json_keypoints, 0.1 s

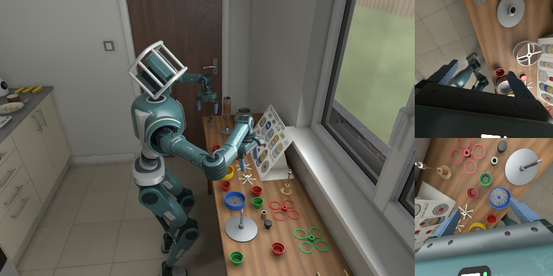R 420 -301 235, 11 -13 -99, -76 -65 1, 110. L 348 303 233, 0 1 -100, 77 -64 0, 110. Base. Camera 10 -1327 1057, 17 83 -53, 98 -22 -3
{"right": {"points": [407.1, -285.1, 353.0, 469.1, -258.9, 234.3, 370.2, -343.2, 235.1]}, "left": {"points": [348.5, 302.3, 353.4, 398.5, 261.7, 233.0, 298.4, 344.6, 233.7]}, "base": [0.0, 0.0, 0.000]}

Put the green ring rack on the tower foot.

{"right": {"points": [407.7, -285.5, 352.5, 469.7, -259.2, 233.7, 370.8, -343.6, 234.6]}, "left": {"points": [349.5, 301.9, 353.2, 399.4, 261.4, 232.8, 299.2, 344.2, 233.6]}, "base": [8.3, -3.0, -0.011]}
